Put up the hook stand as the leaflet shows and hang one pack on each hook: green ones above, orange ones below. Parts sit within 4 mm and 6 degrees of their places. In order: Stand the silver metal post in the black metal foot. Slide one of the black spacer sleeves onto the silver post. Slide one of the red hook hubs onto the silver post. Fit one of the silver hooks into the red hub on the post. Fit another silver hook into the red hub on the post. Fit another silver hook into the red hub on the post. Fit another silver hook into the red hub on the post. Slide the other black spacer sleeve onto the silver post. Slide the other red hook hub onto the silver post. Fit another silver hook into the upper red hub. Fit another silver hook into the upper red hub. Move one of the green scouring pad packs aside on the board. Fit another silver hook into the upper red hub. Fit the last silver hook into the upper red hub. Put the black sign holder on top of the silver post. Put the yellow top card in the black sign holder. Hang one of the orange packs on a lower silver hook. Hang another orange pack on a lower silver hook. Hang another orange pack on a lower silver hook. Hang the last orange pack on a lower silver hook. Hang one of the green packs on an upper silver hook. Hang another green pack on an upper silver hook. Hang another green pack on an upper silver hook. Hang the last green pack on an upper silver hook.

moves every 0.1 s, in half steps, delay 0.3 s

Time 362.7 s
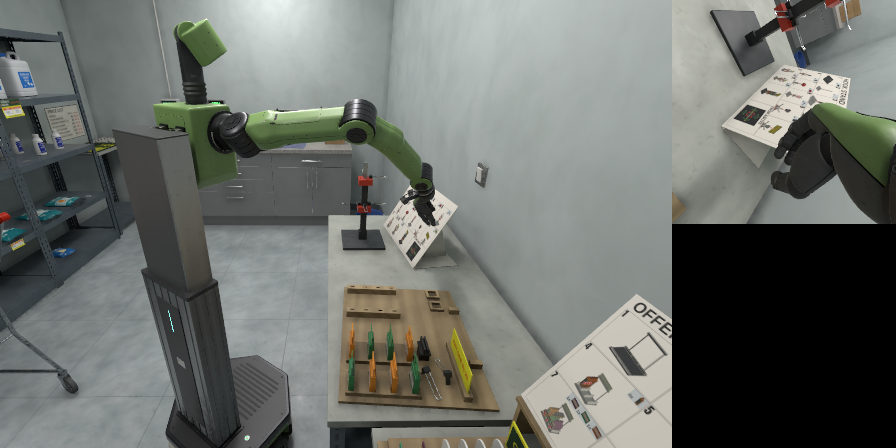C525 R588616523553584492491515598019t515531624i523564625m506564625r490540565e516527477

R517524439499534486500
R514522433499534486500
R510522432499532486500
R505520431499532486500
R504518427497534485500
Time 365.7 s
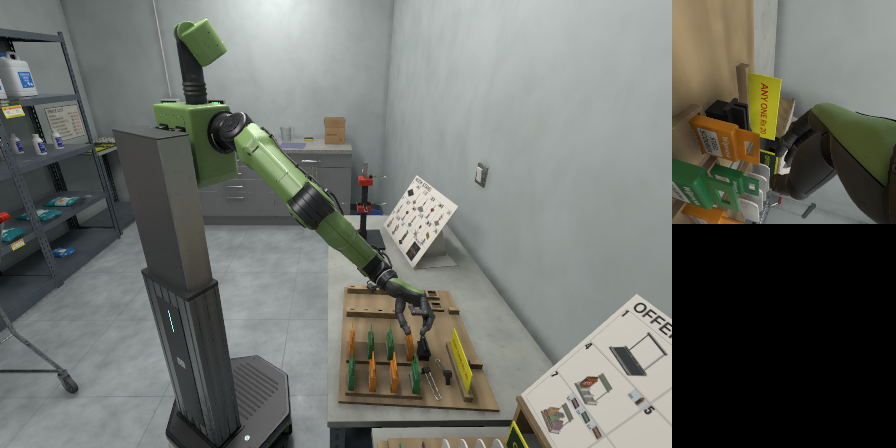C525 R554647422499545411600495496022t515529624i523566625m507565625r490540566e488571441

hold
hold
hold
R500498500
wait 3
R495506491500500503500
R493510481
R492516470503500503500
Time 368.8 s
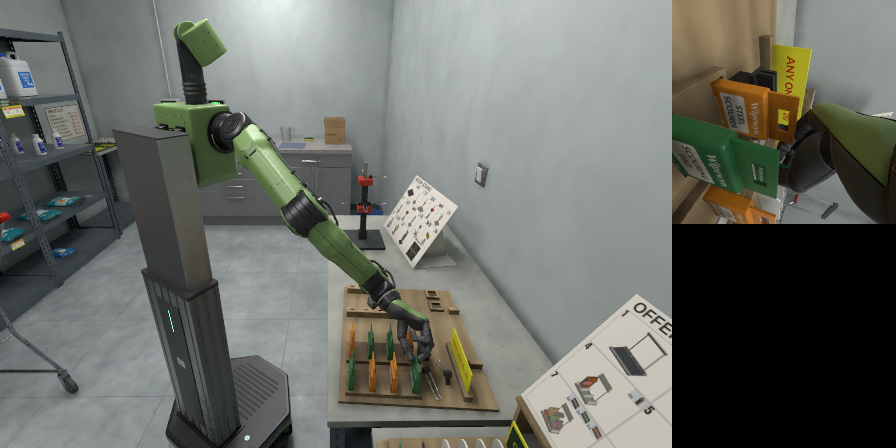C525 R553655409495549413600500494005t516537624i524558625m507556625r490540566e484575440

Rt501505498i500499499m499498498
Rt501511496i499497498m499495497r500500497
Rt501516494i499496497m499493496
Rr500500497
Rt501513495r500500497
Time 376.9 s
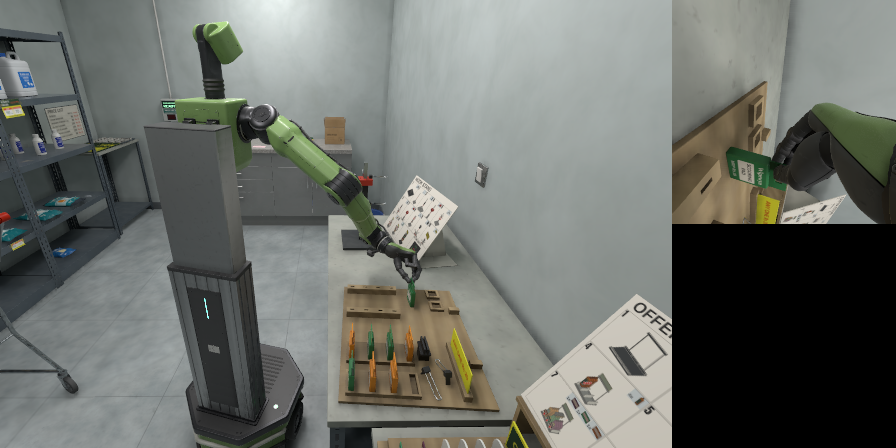C525 R567655493513546412599495512000t515540624i523553625m507553625r490543556e508576495

Rt500499500i500501500m500501500
Rt500498500i500502500m500502500
Rt500497500i500503500m500503500
Rt500496500i500504500m500504500
Rt500494500i500506500m500508500r500498504
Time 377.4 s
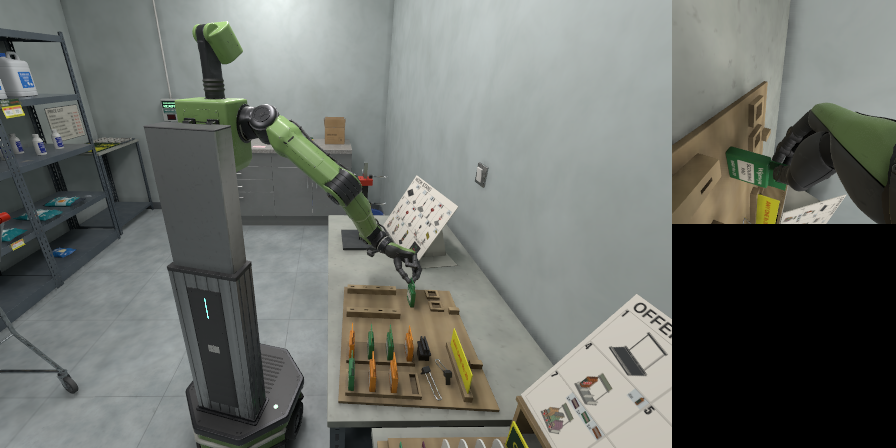C525 R567656493513546412599495512001t515538624i523554625m507554625r490543556e508576495

Ri500506501r500499505
Rr500499505
Rr500499505
Rr500499505
Rr500499504
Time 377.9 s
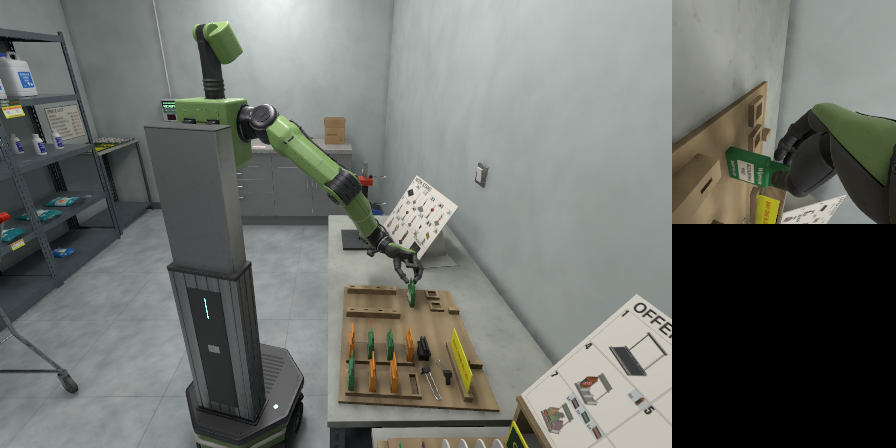C525 R567656493513546412599495512015t515532624i523561625m507562625r490542560e508576495

hold
R498498509
R496494517
R495492527498500499500
R496490536
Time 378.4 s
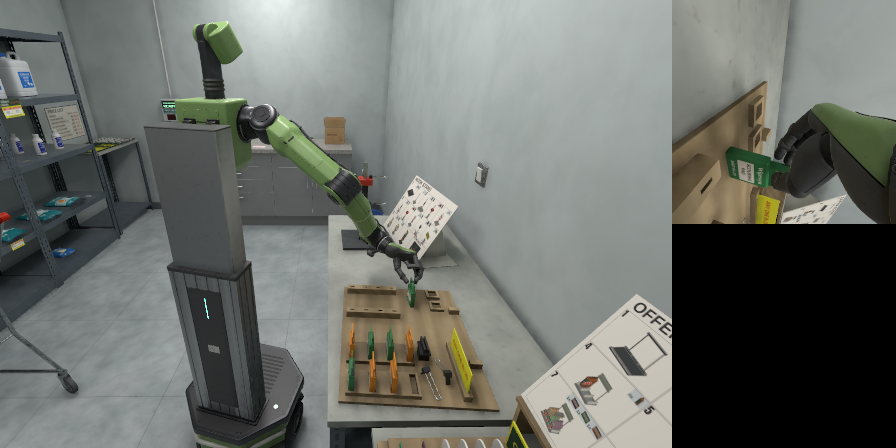C525 R567656493513546412599495512016t515531624i523562626m507563625r490541566e508576495

R494488545
R493486549500500500500
R492488540
R494492529
R496496515
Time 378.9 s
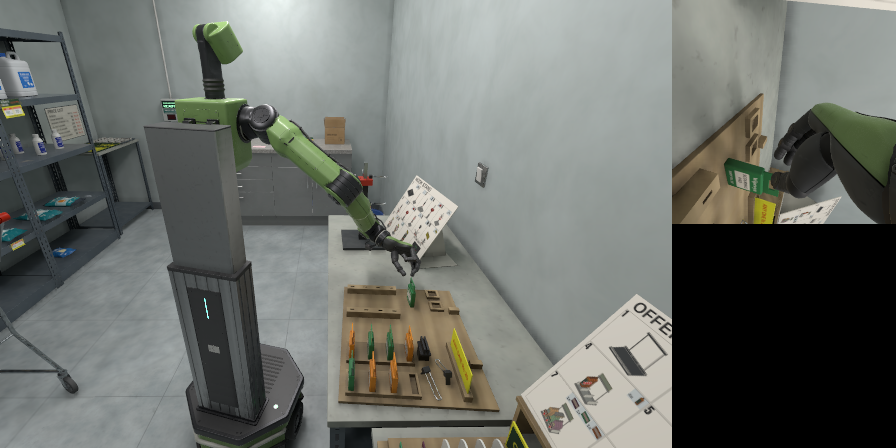C525 R566653503513546412599496512016t515531624i523562626m507563625r490541566e509578498

R499498504
R500500500
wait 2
Rt500496501i500505501m499498499
Rt500485503i499518503m498488489
Rt500471502i498532501m499479470
Rt501465499i495534498m500485460
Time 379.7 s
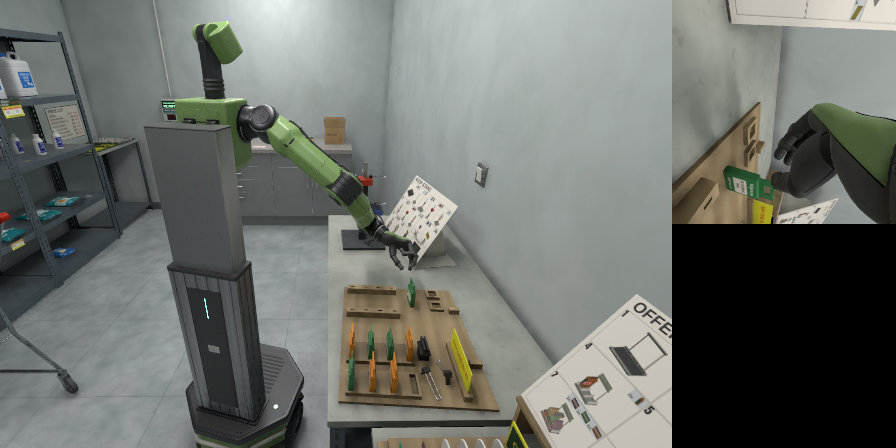C525 R565651508512546412599496512016t515531624i523562626m507563625r490541566e509579500

Rt501470496i495526495m501495464
Ri494514496m501501479
Rm500500491
Rm500499496
hold
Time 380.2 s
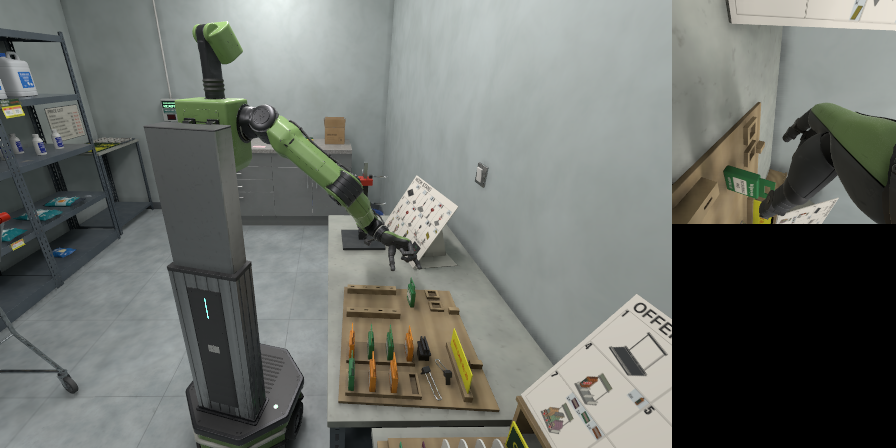C525 R565651508512546412599496512061t515496625i519600626m506544584r490541566e509579500

hold
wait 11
R513508503508496496500t500510502i500490502
R532518506517492496500t500518502i500482502
R546526510525490495500i500483501
R554530514531488494500t500512500i500488500
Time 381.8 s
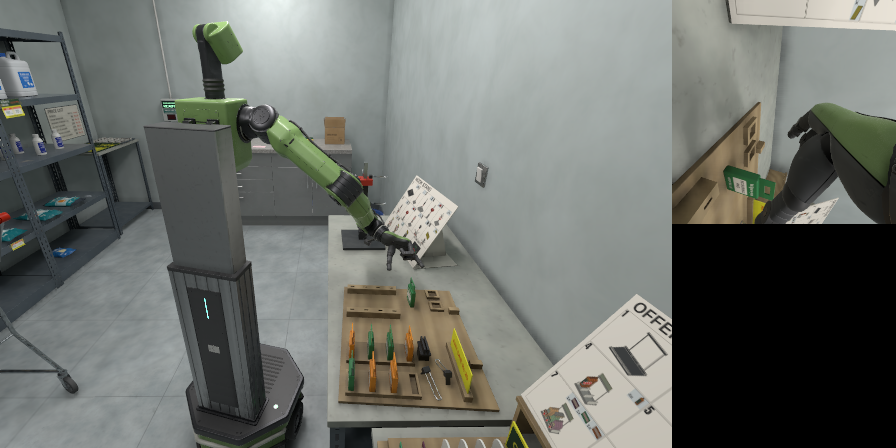C525 R565651508512546412599496512072t515488623i515606623m506544575r490541566e509579500

R555528512534488494500t500511500i500488500
R555524512535488496500t500513500i500487500
R551520514535488498500t500513500i500488500
R548518517535488498500t500510500i500495500
R546514517536490501500t500501500i500496500
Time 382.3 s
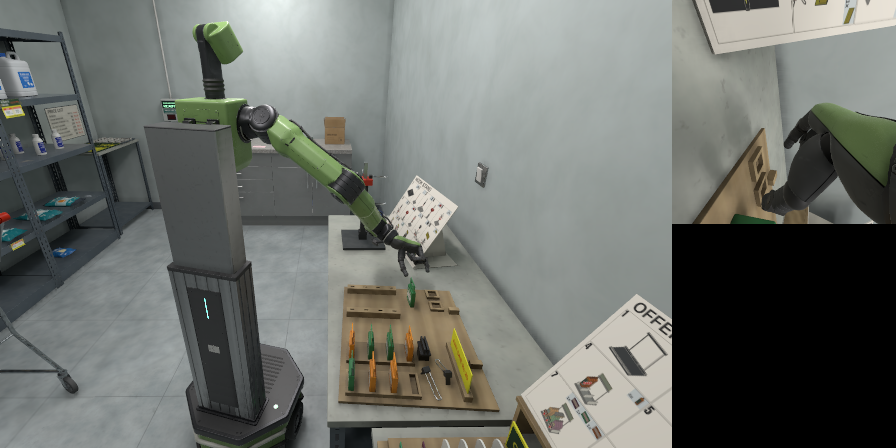C525 R577659511521565427598488518041t516508625i515584625m506544575r490541566e511577500

R543508518536490501500t500502500
R540500515536490504500i500497500
R535496514536490504500t500507499i500493499m500500498r500500499
R531494516535490505500t500503500i500498500m500500499r500499500
R527490517535492508500t499500500i499500500m500500501
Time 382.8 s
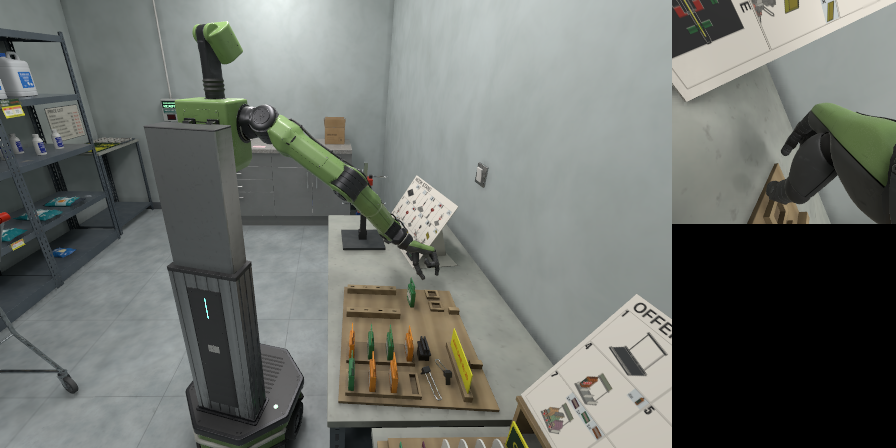C525 R592665516527586457596481523023t515520625i515572625m506543574r490541566e513574502

R524486518534492510500m500500501r500500501
R520484517532492511500
R517480514534492513500
R514476512532492514500
R508472512531494516500
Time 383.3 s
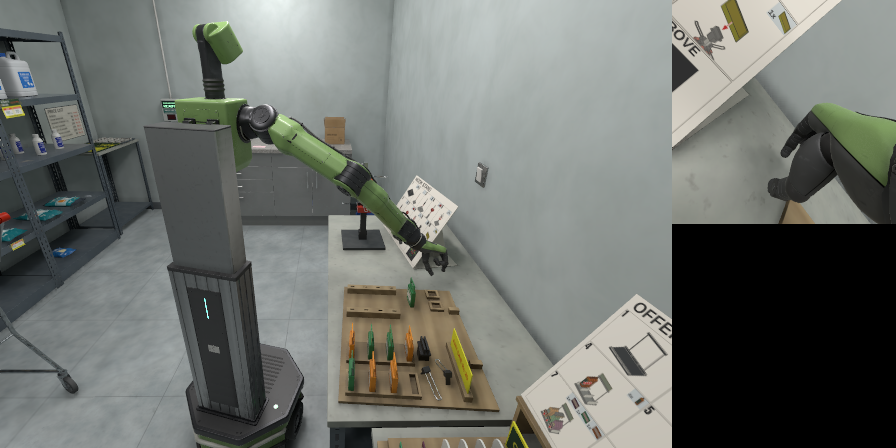C525 R598664521523596486595480524019t515523625i515571625m506543574r490540566e515571502

R503470513531494519500
R499466510531492519500
R496462507530492520500
R492456506529494522500
R486452504528494523500
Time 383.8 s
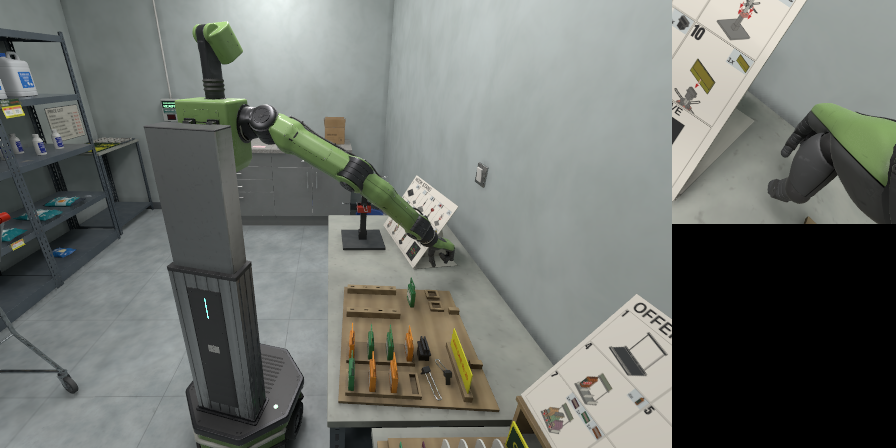C525 R601657526507598520596488526020t515522625i515571625m506543574r490540566e518568504

R482448503528492523500
R479446503525492523500
R475444502522494526500
R472442500522494526500
R474452497518494523500
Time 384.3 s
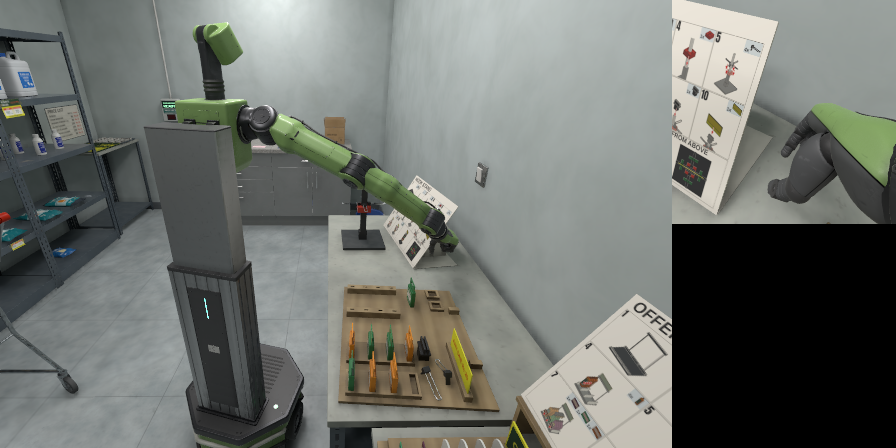C525 R598645528488590542596498530020t515522625i515571625m506543574r490540566e519566505

R481466497513494516500
R491482498
R497494500
hold
hold
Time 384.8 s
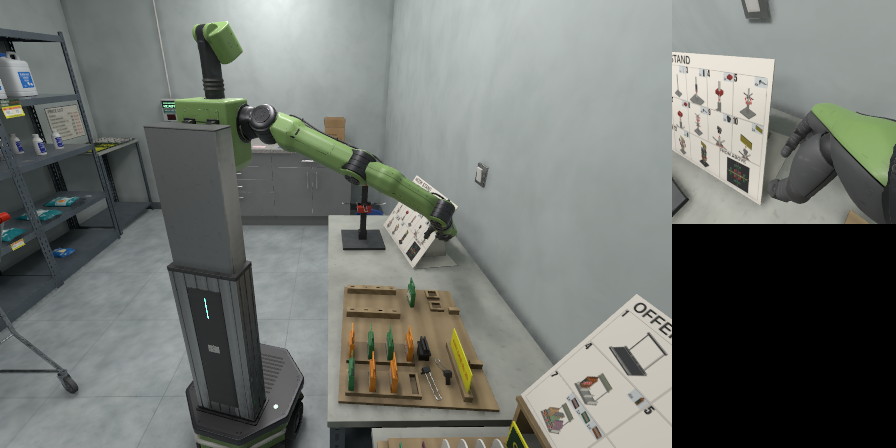C525 R591632528468577555593512536020t515522625i515571625m506543574r490540566e521564507

hold
B496500500
B488500500
B479500500
B471500500
B463500500
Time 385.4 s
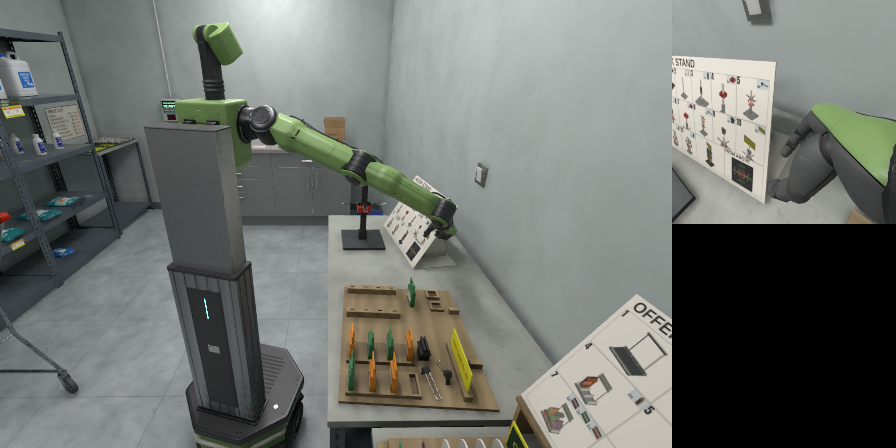C525 R591631528467576556592513536020t515522625i515571625m506543574r490540566e521564506

B456500500
B449500500
B443500501
B439500501
B435500500
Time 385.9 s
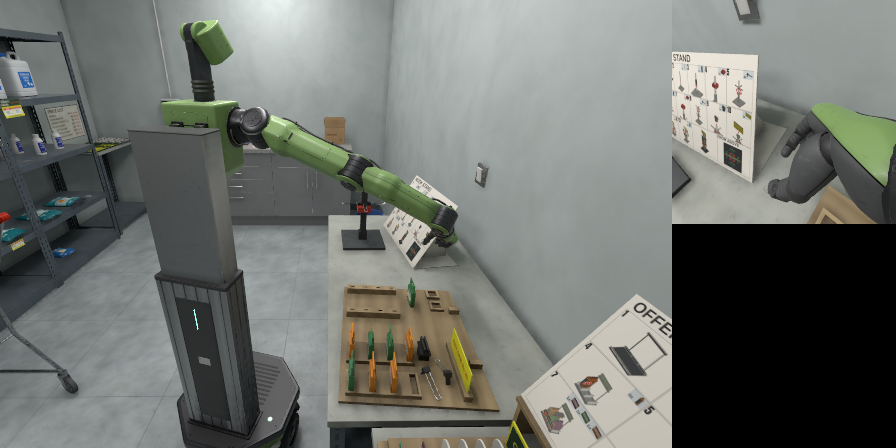C525 R587631511467576556592513536020t515522625i515571625m506543574r490540566e516564490

B432500500
B430500500
B429500500
B429500500
B431500500
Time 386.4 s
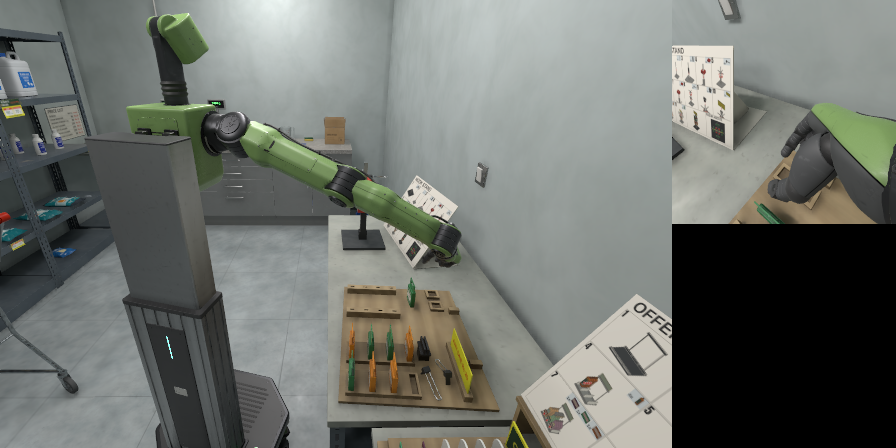C525 R578631479467576556592513536020t515522625i515571625m506543574r490540566e508564458

B434500500
B437500500
B441500501
B447500501
R499500502 B453500500
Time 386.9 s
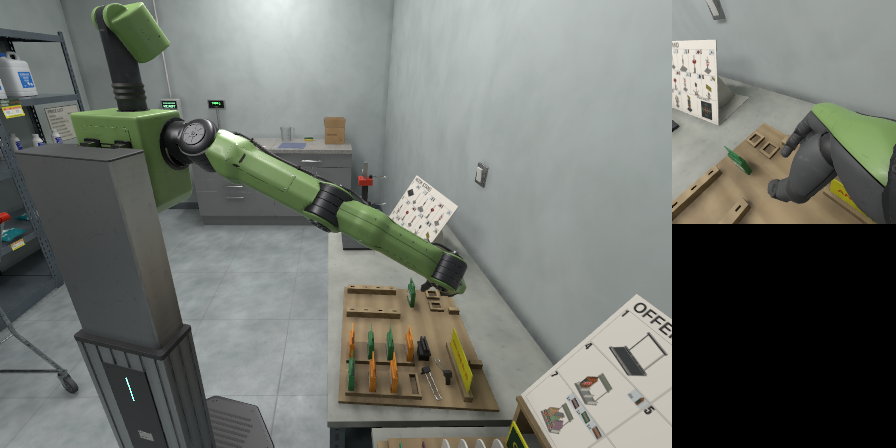C525 R569631442467576556592513536020t515522625i515571625m506543574r490540566e499564421

B460500500
B468500500
B476500500
B485500500
B493500500
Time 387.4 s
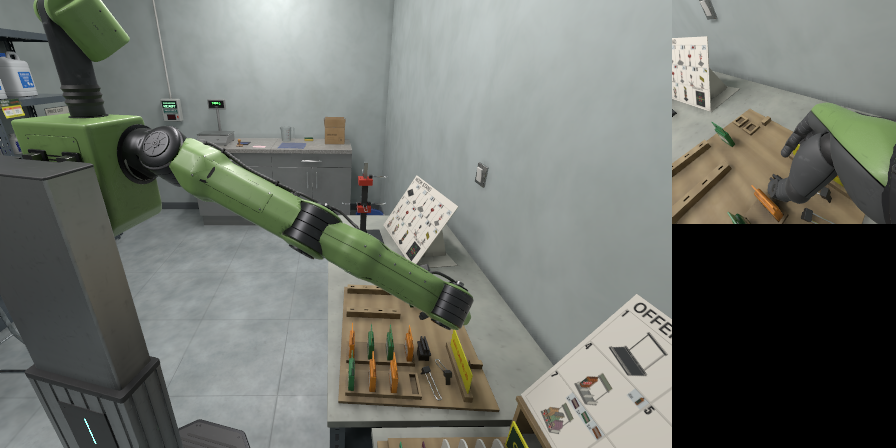C525 R562631415467576556592513537020t515522625i515571625m506543574r490540566e492564394

hold
hold
hold
hold
hold
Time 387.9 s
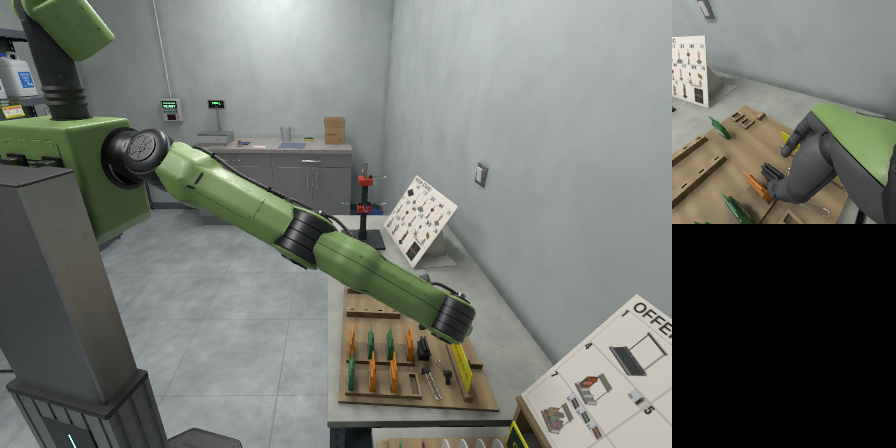C525 R560632408467576556592513537020t515522625i515571625m506543574r490540566e490564387

hold
hold
hold
R500508500e500508500
R500522500e500524500
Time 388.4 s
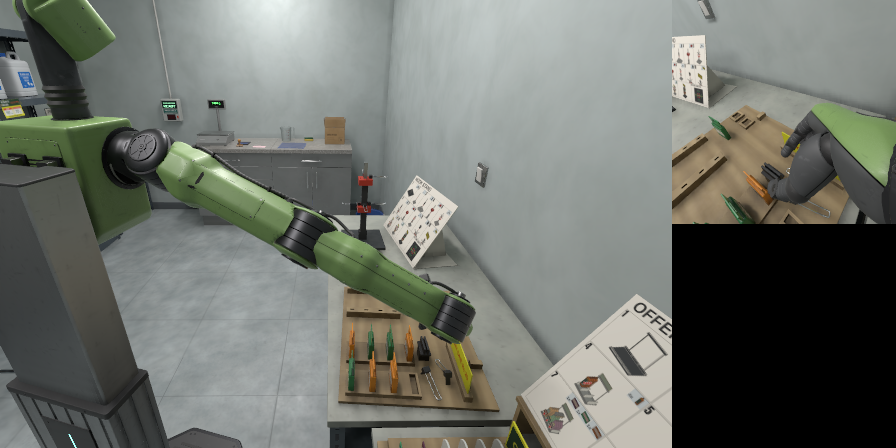C525 R560632409467576556592513537020t515522625i515571625m506543574r490540566e490564387

R500538500e500538500
R500546500e500544500
R500542500e500544500
R500532500e502534501
R500514500e502518501
